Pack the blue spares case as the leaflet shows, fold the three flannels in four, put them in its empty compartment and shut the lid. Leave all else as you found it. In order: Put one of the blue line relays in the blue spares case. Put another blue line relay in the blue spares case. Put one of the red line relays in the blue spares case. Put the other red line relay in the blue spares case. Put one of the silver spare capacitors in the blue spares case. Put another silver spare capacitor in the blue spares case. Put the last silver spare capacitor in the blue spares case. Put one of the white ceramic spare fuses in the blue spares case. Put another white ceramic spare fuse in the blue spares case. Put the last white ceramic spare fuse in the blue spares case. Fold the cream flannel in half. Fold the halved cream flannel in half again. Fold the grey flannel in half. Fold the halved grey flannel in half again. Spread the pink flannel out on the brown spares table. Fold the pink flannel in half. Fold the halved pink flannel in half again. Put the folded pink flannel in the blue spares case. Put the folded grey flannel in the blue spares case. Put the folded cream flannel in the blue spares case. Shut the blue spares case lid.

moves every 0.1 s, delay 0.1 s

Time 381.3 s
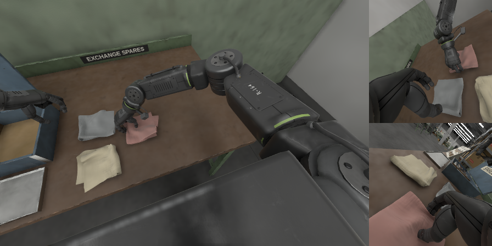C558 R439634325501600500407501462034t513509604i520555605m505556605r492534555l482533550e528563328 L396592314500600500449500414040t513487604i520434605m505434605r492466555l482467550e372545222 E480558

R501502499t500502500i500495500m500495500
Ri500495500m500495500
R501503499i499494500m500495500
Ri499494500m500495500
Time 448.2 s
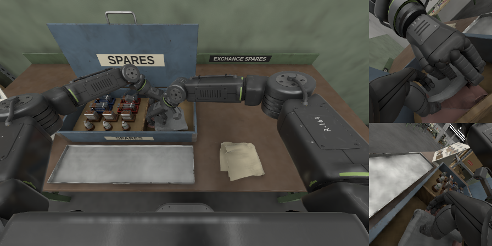C555 R472624335500600500400500501034t513516604i520563605m505563605r492534553l482533548e562561311 L472625357500600500400500501033t513484604i520438605m505437605r491466554l482467549e407567299 E500555

R503492499i500499500r500500502l500500501 L503492499
R503492499e501493501 L502492499r500500501
R502493499 L502492499
R502494499 L502492499
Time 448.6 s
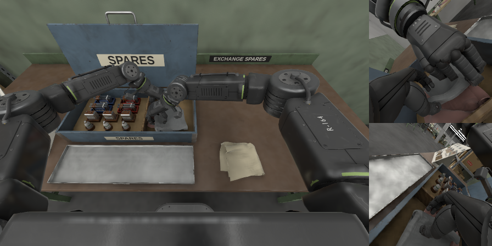C555 R472622335500600500400500501033t513516605i520562605m505562605r492534555l482533549e563560311 L472623357500600500400500501033t513483604i520438605m505438605r491466555l482467550e407566300 E500555

R502494499 L502493499
L502495499
R502496498 L502496499
L501497499
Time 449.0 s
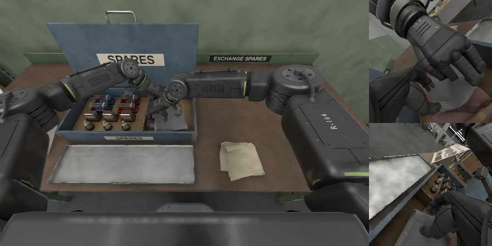C555 R473620335500600500400500501033t513516605i520562605m505562605r492534556l482533550e563558311 L473620357500600500400500501033t513483604i520438605m505438605r491466555l482467550e407565300 E500555

hold
hold
hold
R501493499 L500497499
R502485499 L500494499
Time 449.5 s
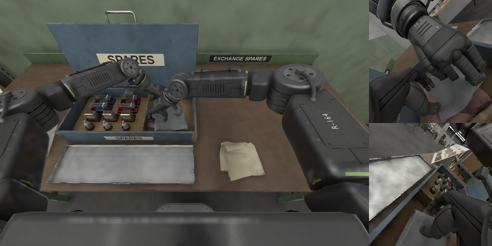C555 R473619335500600500400500501033t513516605i520562605m505562605r492534556l482533550e564557311 L473620357500600500400500501033t513483604i520438605m505438605r491466555l482467550e407564300 E500555

R503474499 L500489499
R506465498 L501485498
R512459497 L501482498
R520459495 L501480498
